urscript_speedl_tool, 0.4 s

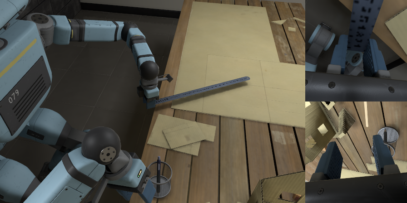R -30 578 298, 41 91 -11, -83 42 36, 50. L -12 777 814, 0 100 1, 37 1 -93, 27. Camera 823, 0 69 73, 100 0 0

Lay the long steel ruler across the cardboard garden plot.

speedl(in_tool([0.000, 0.000, 0.000, 0.00, 0.00, 0.00]), a=5) # right
rq_move(120) # right
speedl(in_tool([-0.032, -0.073, 0.001, 0.00, 0.01, 0.69]), a=5) # left
rq_move(253) # left
